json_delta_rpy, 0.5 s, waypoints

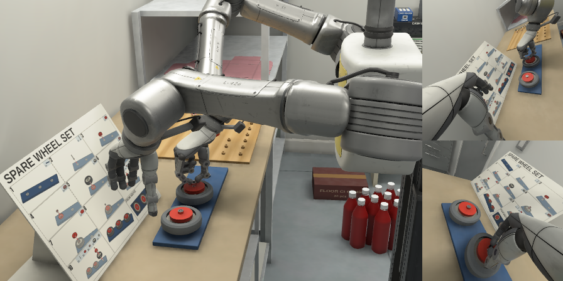R 491 94 70, 0 0 -100, 83 56 0, 0, tips 18 40 123, 19 62 125, 7 47 80, -11 43 71. L 501 443 231, 0 0 -100, -71 70 0, 104, tips 9 10 133, 25 -112 135, 6 -113 135, -11 -113 131. Base. Camera 186 1227 708, 20 -89 -41, -98 -20 -4

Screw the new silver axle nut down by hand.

{"right": {"position": {"x": -1.1, "y": 0.1, "z": -1.1}, "rotation": {"roll": -0.4, "pitch": 0.0, "yaw": -60.8}, "thumb": {"thumb_x": 0.1, "thumb_y": 5.4, "thumb_z": -2.8}, "index": {"index_x": 1.1, "index_y": -4.9, "index_z": -3.2}, "middle": {"middle_x": 0.0, "middle_y": 0.1, "middle_z": -4.6}, "ring": {"ring_x": 0.0, "ring_y": 0.1, "ring_z": -5.3}}, "left": {"position": {"x": 0.3, "y": 0.1, "z": -0.2}}, "base": {"forward": -0.2, "left": -0.3, "turn_left": 0.0}}
